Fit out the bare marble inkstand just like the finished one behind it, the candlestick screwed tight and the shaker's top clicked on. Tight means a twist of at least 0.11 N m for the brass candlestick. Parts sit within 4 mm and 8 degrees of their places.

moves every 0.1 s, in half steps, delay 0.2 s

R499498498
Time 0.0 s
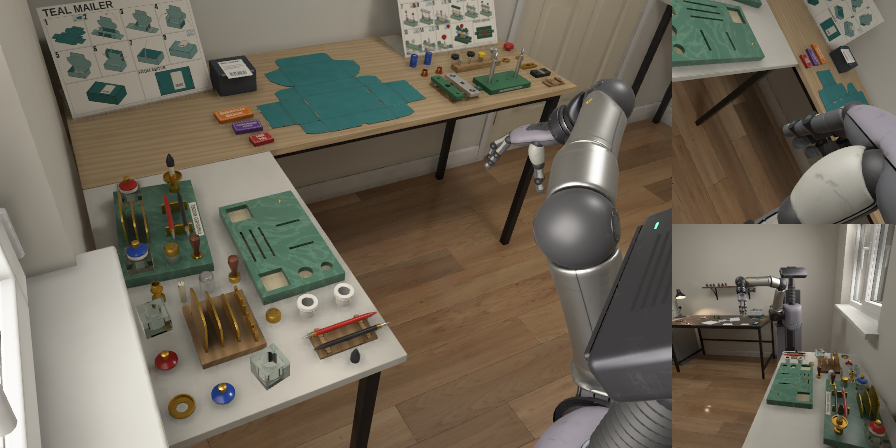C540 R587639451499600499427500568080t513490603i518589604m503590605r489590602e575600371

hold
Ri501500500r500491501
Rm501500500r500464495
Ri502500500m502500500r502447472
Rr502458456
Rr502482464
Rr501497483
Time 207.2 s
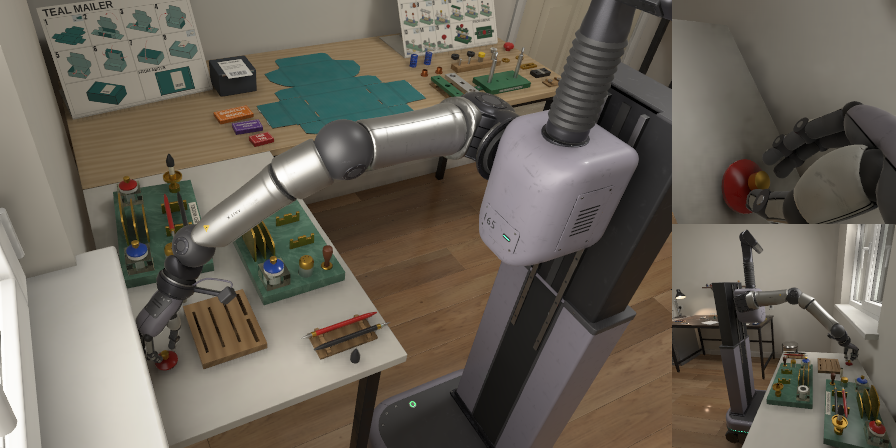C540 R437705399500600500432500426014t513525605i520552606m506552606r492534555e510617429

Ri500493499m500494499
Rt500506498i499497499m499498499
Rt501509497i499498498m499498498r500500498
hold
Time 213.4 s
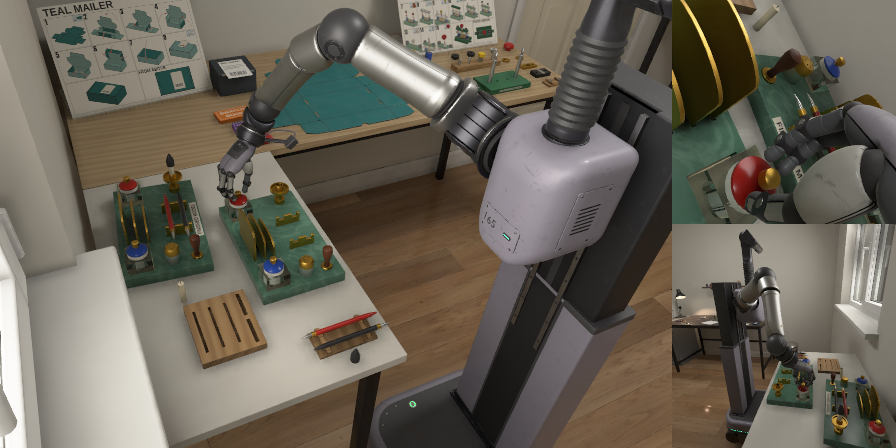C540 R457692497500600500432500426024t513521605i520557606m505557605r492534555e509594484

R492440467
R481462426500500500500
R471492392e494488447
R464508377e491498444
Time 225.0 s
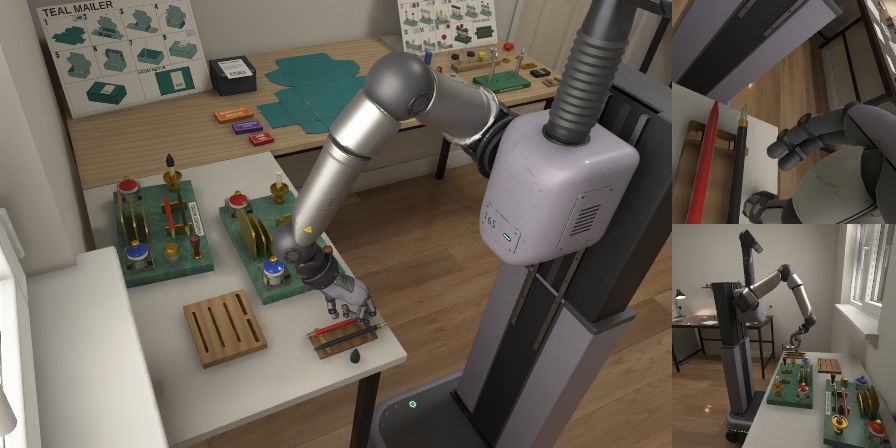C540 R519695410500600501600500495031t513518604i520561605m506561605r492534555e527587422

R511520476
hold
R502500499
hold
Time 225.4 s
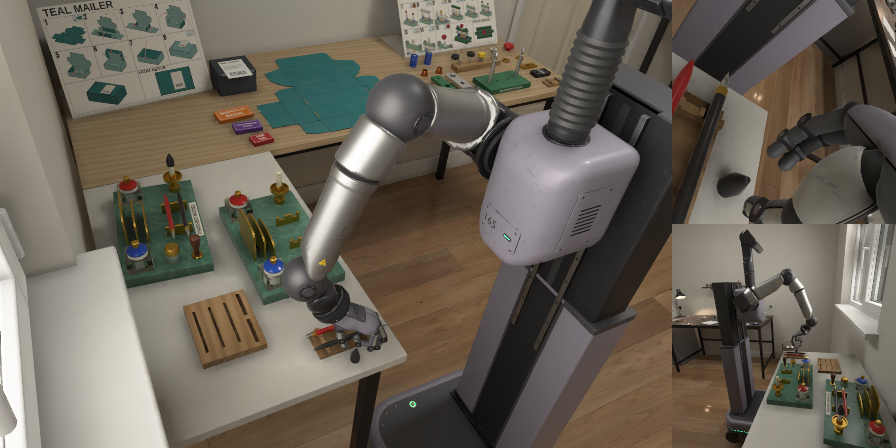C540 R521699403500600500600500504031t513518604i520561605m506561605r492534555e528591418

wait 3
R501500502
hold
hold
R500500500
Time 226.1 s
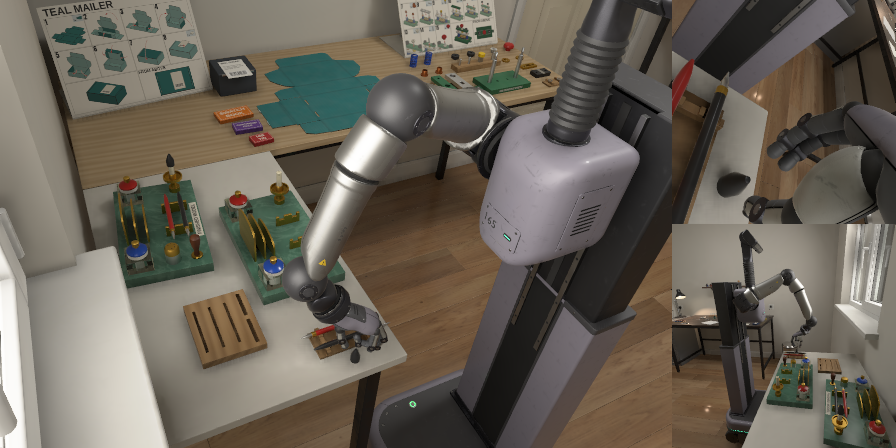C540 R521699403500600500600500504031t513518604i520561605m506561605r492534555e527591418

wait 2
R501520504
R502540508t500503500i500496500m500495500
R502552508t500504500i500495500
R501546504i500495500m500495500
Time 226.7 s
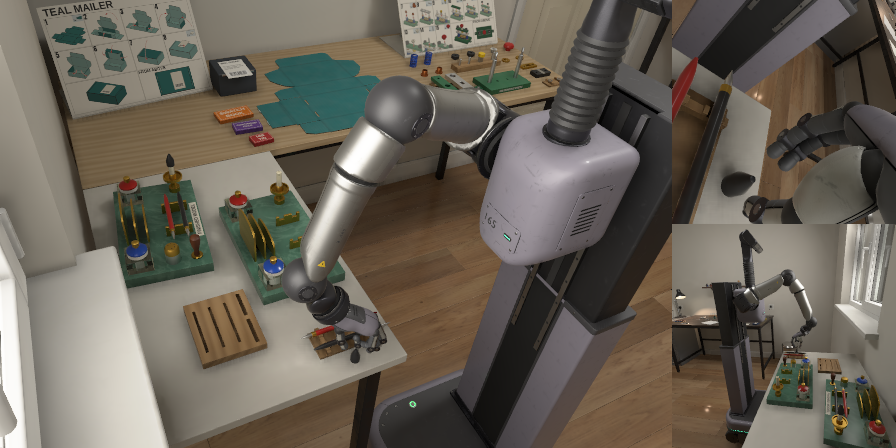C540 R521703404500600500600500504029t513518604i520560605m506560605r492533555e526594418

R502530499t500504500i500495500m500494500
Ri500495500m500495500
Rt500503501i500495500m500494500
Rt500503500i500495500m500494500
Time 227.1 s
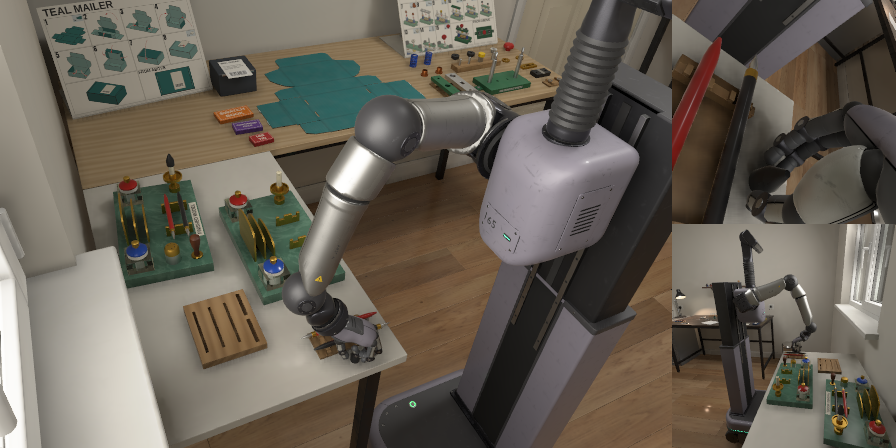C540 R521709404500600500600500504017t513523604i520553605m505552606r492534555e524599417

Rt500504500i500495500m500494500
Rt500501500m500499500
Rt500506498i500499499m500498498
R501496502t501511497i499498498m499496497r500500498
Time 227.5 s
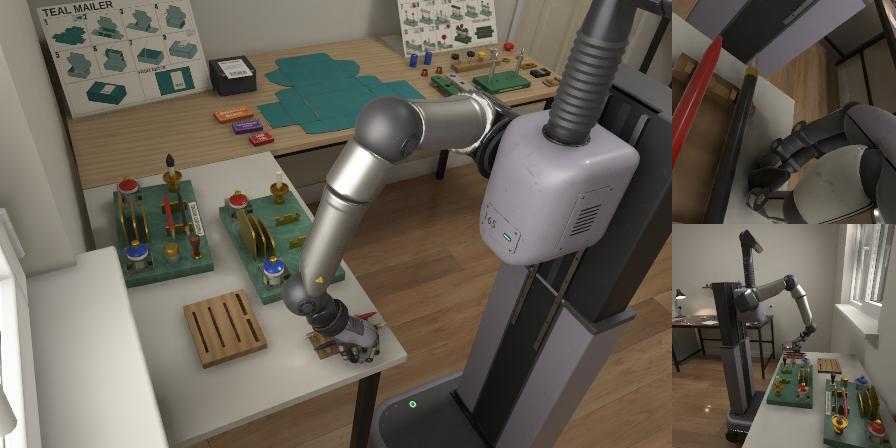C540 R521709404500600500600500504013t513523605i520549606m506549606r492534555e524599417

R501480502500502500500
R499460504500504500500i499496499r500500497
R491442524500514500500i499495499
R481434548500522500500r500500498e494440548
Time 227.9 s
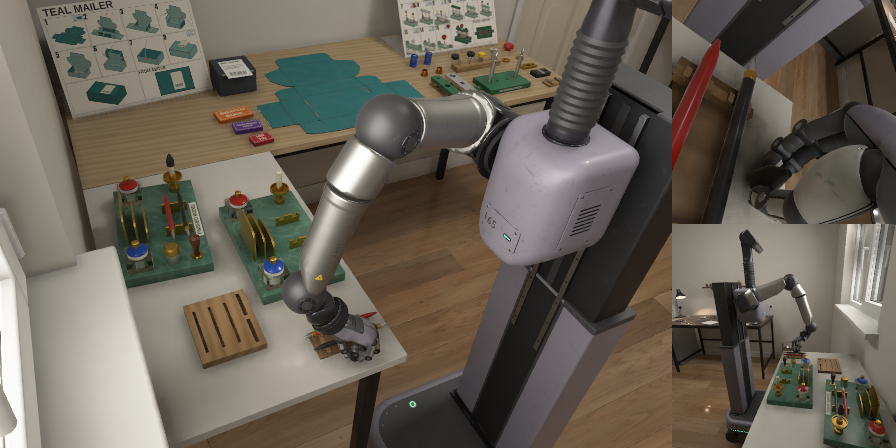C540 R521706405500600500600500503011t513526604i520550605m505549605r492534553e525596417

R468442579500528500500r500500498
R460458600500530500500
R455468612502530499500t500507499m500496499r500500498
R454472615502530499500t500508498r500501498e478480557
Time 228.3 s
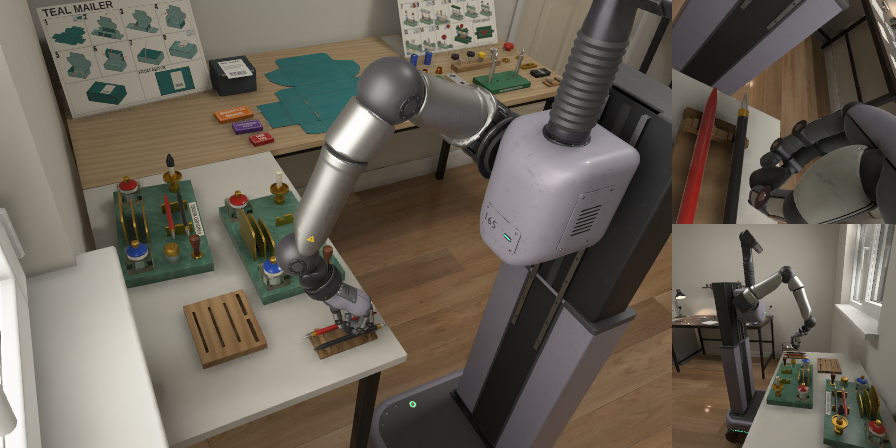C540 R515696419500600499599500485011t513525604i520550605m505549605r492534550e523586427

R454472615500530500500t500509498e479484555
R454472615500530500500m500496498r500501499e478486559
R454472615500530500500r500501499e476490566
R454474615502530499500e478498557
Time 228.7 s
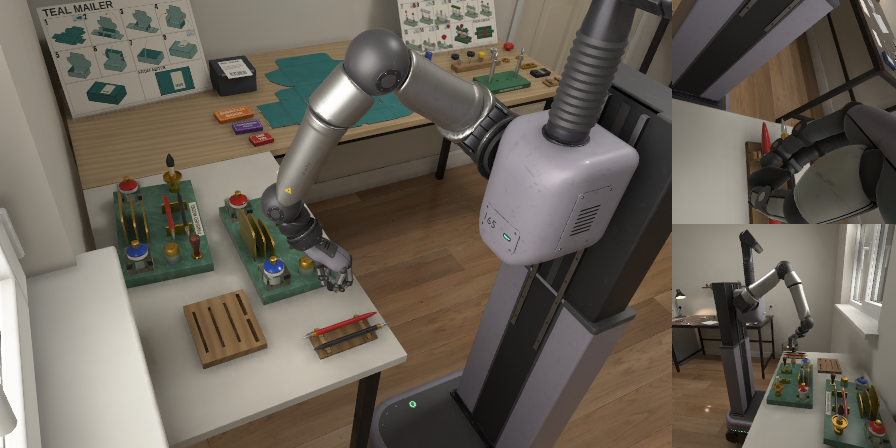C540 R508691438500600499595500469011t513525605i520550605m505549606r492535548e519583438

R454472615502530499500e479504548
R453472613502530499500r500501499
R453472613501530502500
R455472612501530502500
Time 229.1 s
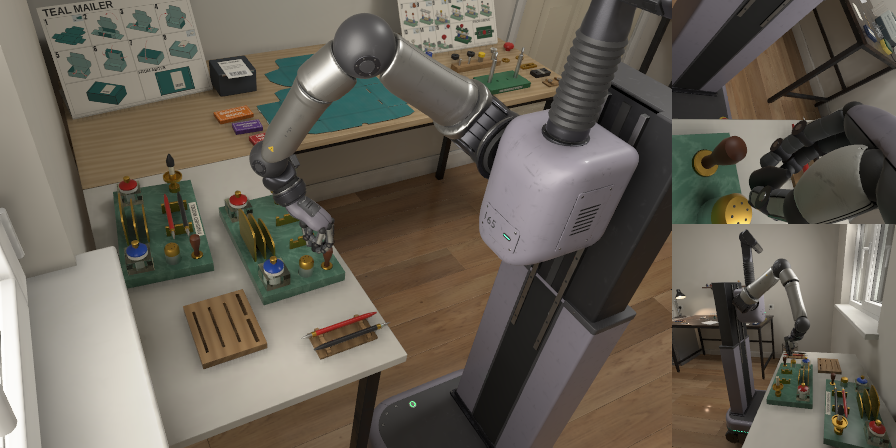C540 R498686461501600499586499449011t513525605i520550605m505549605r492536547e515583449

R456472614503530501500
R456472614502530499500
R454472615502530499500
R454472615500530500500e480536565
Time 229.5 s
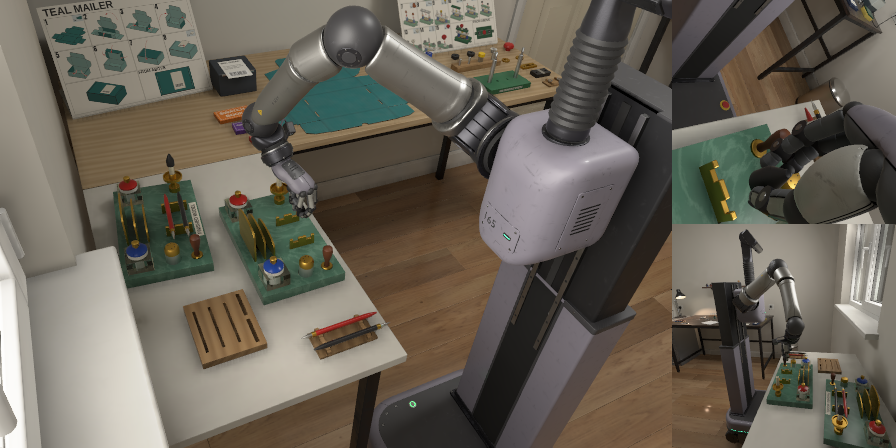C540 R490681482500600500575500434011t513525605i520550605m505549605r492536547e511585461

R453472613500530500500e483542568
R456476608501530502500e488544575
R463492591503528501500e491544574
R473508569503524501500
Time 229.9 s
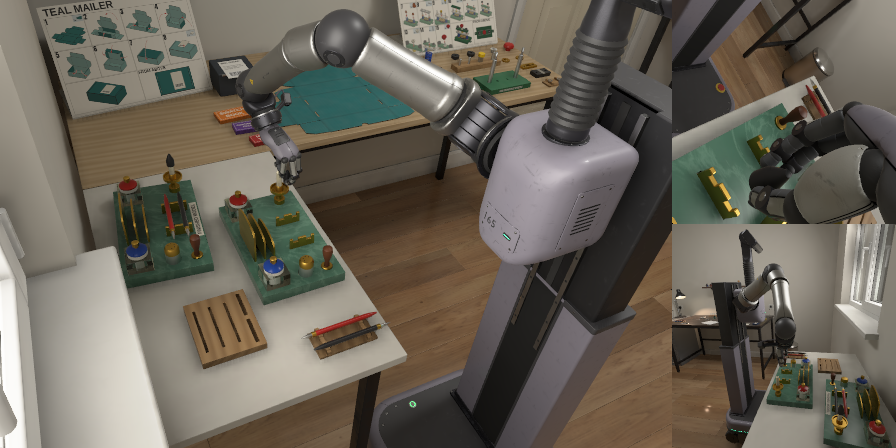C540 R481677503500600499561499421011t513525605i520550605m505549605r492536547e508592474

R487512540500516500500
R495506516500508500500
hold
R501498497
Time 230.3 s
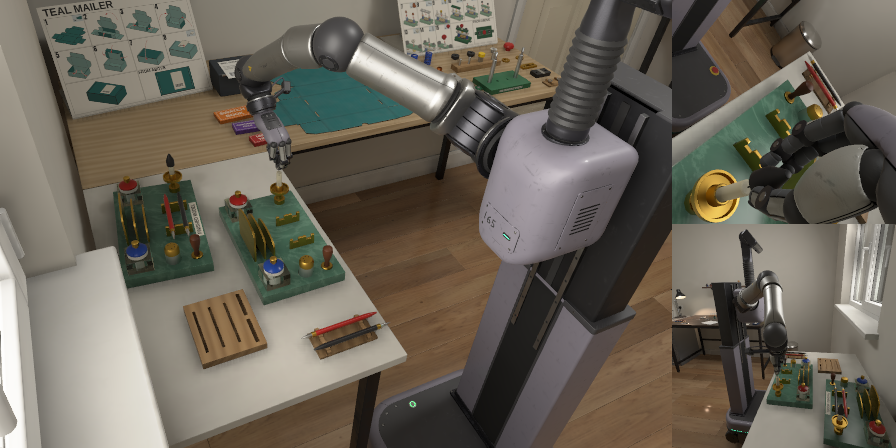C540 R479679510501600499554499416011t513525605i520550605m505549605r492536547e507598482

hold
R501500497
R501510497
R501520496
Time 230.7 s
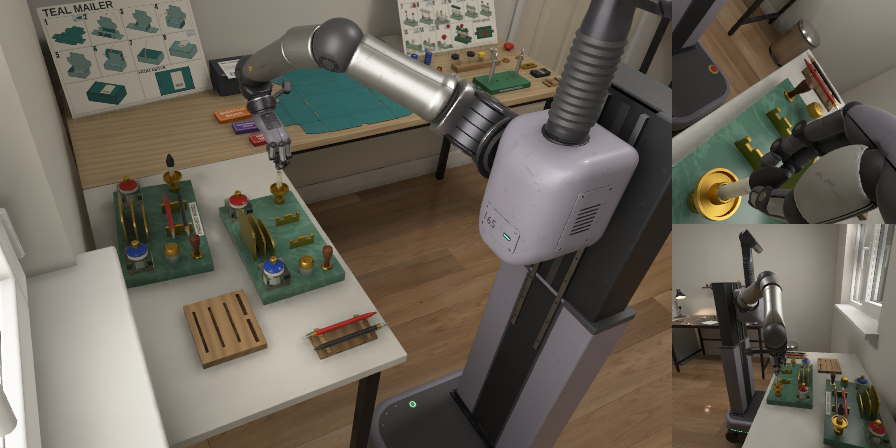C540 R478679510500600500553500415011t513525605i520550605m505549605r492536547e507598482

R501522496
R501516497
R501514497
R504514499
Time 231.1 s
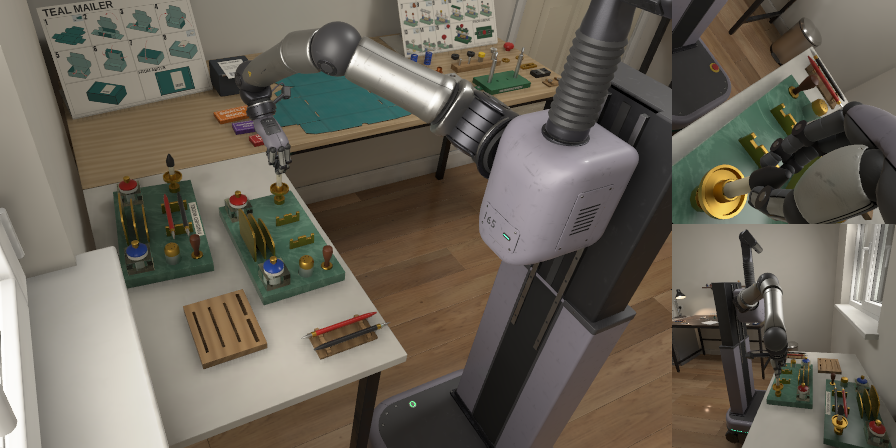C540 R478682509500600500553500415011t513525605i520550605m505549605r492536547e507600483

R504510499
R502504499
hold
hold
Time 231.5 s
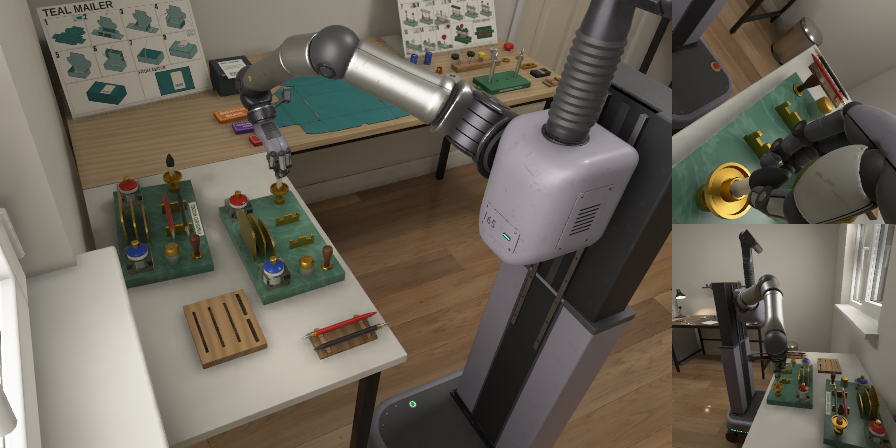C540 R478684509500600500553500415011t513525605i520550605m505549605r492536547e506601483

hold
hold
R501498497
R503498497
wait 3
R501500497
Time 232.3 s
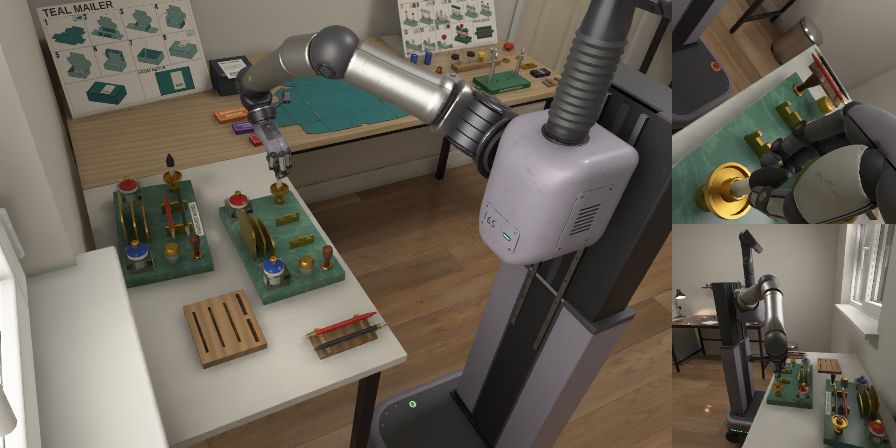C540 R479684509500600500553500415011t513525605i520550605m505549605r492536547e506601483

R501504497t500507498i499496499m500497499
R501506497t500502500i500499500m500499500
R502504499t500499500i500501500m500501500
Rt500498500i500502500m500502500
R502494499t500497500i500504500m500503500
